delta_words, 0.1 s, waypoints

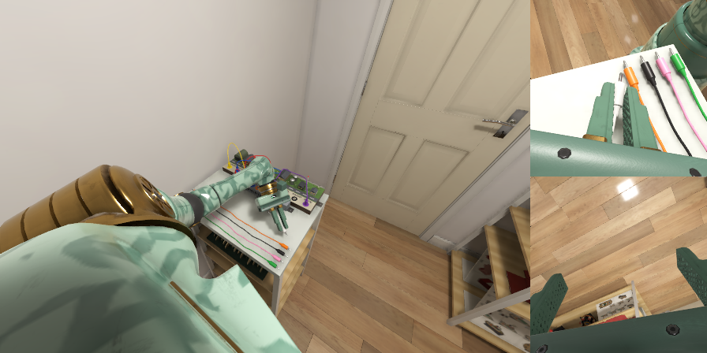R 449 200 -227, 0 100 0, -64 0 77, 110. L 59 571 378, 35 65 -68, -90 3 -43, 11. Base. Head 50 42. Camera 621, 0 67 74, 100 0 0

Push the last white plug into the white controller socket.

R right 0 tipaway 0 L right 19 up 82 away 45 tipaway 14 cw 3 tipright 7 close 11 B500500500 E498500
